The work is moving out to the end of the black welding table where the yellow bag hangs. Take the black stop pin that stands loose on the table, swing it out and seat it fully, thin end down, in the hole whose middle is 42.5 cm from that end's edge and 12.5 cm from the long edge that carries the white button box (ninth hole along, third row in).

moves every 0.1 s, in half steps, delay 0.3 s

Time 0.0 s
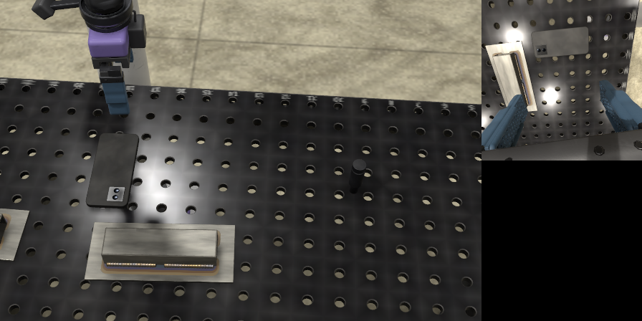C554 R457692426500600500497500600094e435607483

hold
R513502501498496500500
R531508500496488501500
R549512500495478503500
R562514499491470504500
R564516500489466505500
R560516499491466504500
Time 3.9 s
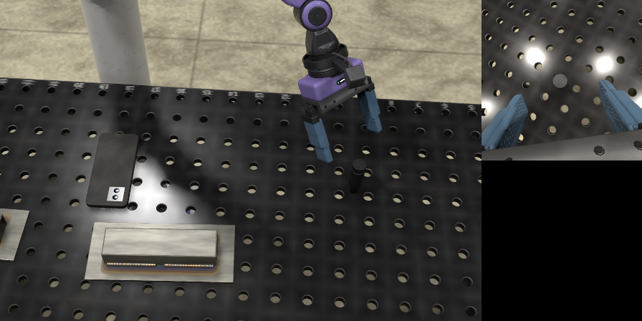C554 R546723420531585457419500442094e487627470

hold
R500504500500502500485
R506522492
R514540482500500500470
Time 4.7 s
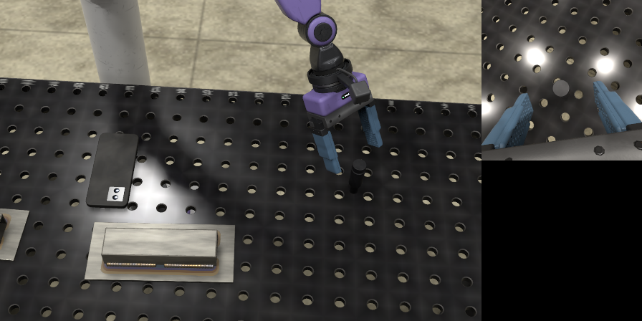C554 R549729417531585457419500442065e490631467

R505510495
hold
R500500500
R500500500498500500460
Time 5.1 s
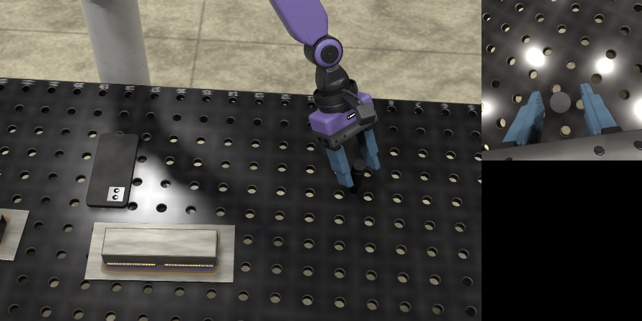C554 R551736414531585457419500442049e494638464

R500500500498500500460
R500500500500500500460
hold
R498500500500500500463
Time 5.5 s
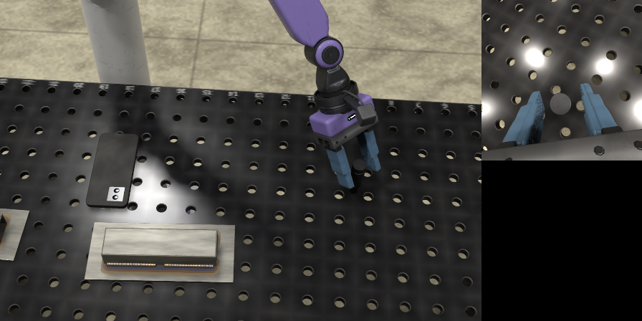C554 R551736414531584456419500442049e494639464

hold
hold
R500500500
hold
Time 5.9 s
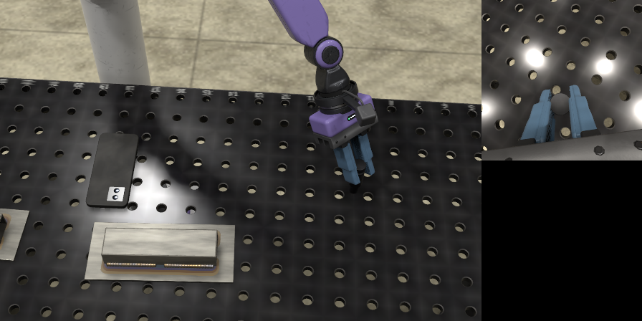C554 R551736414531584456419500442022e494639464

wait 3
R500478502
R504454507
R515442533
R524446560500498500500
R533470580
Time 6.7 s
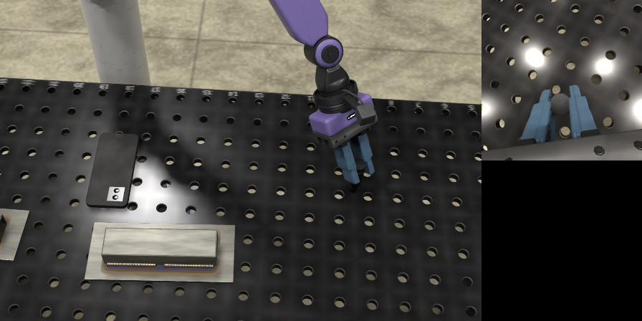C554 R551734414531584456419500442022e494637464

R534502584500498500500
R526530563
R515546535e517532508
R506542515
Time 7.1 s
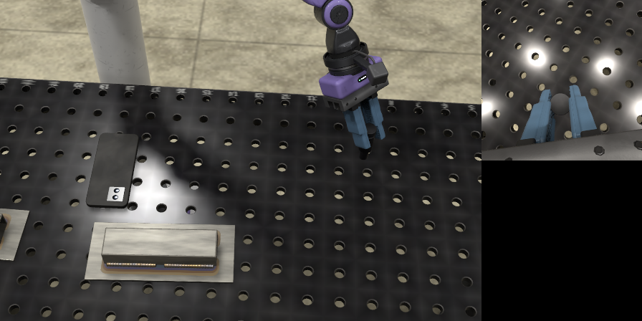C554 R556724425532584457419500441022e494630473

R500528506
R498514500
hold
R500500500500498500500
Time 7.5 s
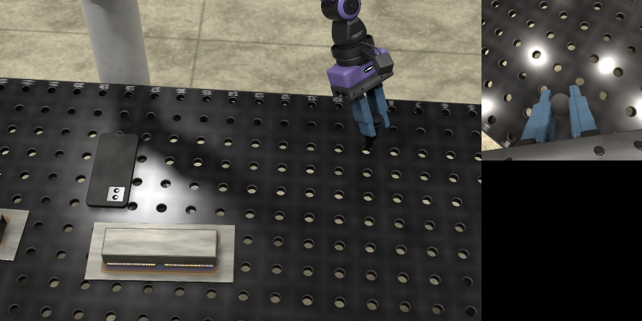C554 R560732435532584457420499440022e498635476

R500498500
hold
hold
R500504502
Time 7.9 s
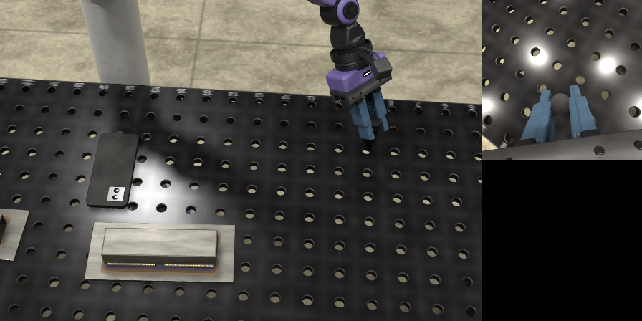C554 R560734435532584457420500440022e499636476

R499508504
R499510502
R500508500
R500508500
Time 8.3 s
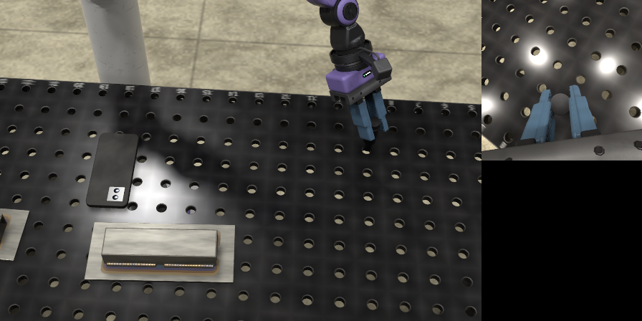C554 R560735435532584457420500439022e499636476

R500510502
R500512500
R500510500
R500508500
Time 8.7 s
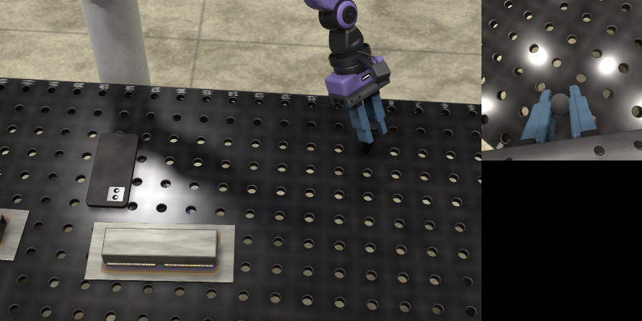C554 R559737435532584457420500440022e499638476

R500510500
R500512500
R500510500
R500508500
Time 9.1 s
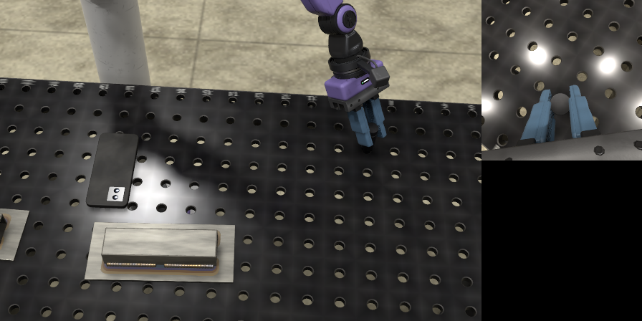C554 R560739435532584457420500440022e500640475

R500510500
hold
hold
R500500500
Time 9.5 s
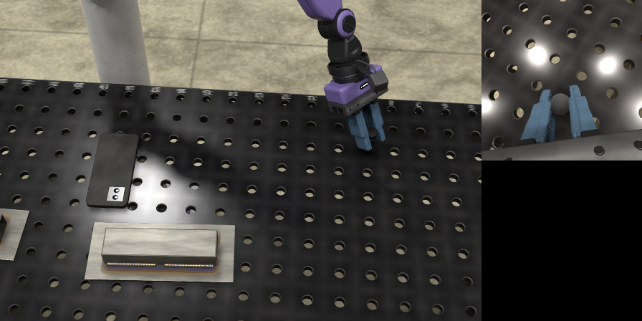C554 R560742435532584457420500440022e500642475

hold
hold
hold
R500500500500500500520
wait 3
R500498500500500500540
R495486505500500500540
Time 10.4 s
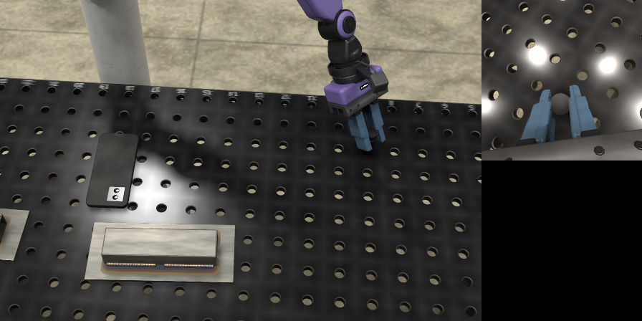C554 R560742435532584457420500440024e500642475

R489468513500500500522
R486448518
R485434522
R483428523
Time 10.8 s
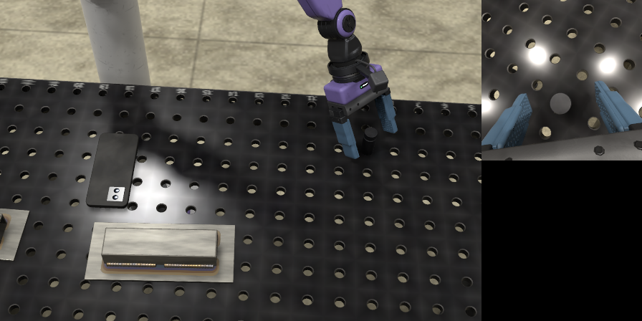C554 R559741436532584457420500440082e500641475

R483428523
R486442518
R491460513
R493480506
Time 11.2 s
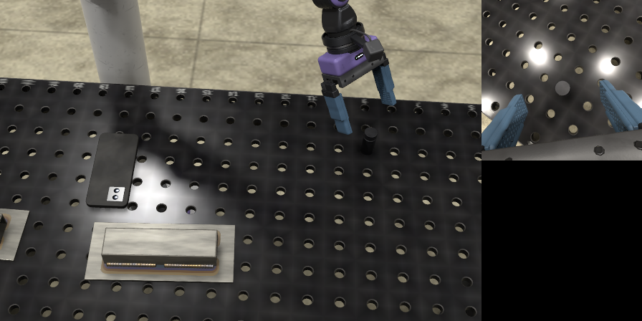C554 R556727440533584457420500439094e494629480

R499494502
hold
hold
R500500500
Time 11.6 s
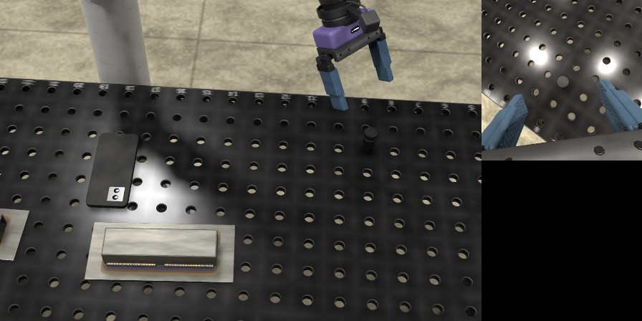C554 R553717443533584457420500440094e489622483

hold
hold
hold
hold
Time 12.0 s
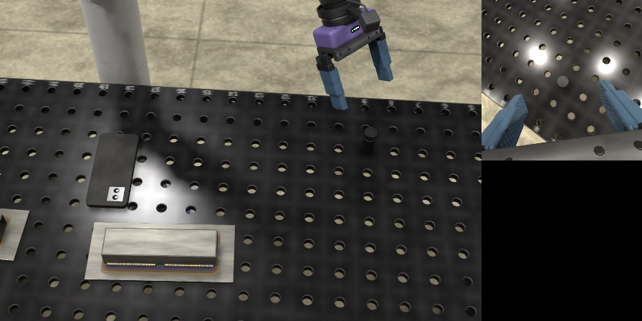C554 R554717443532584457420500439094e489622483

hold
hold
hold
hold
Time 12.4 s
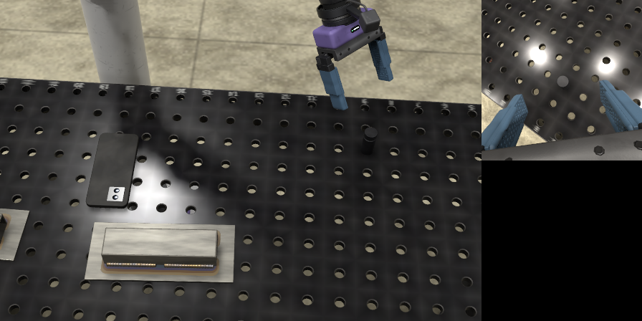C554 R554717443532584457420500440094e489622483

done
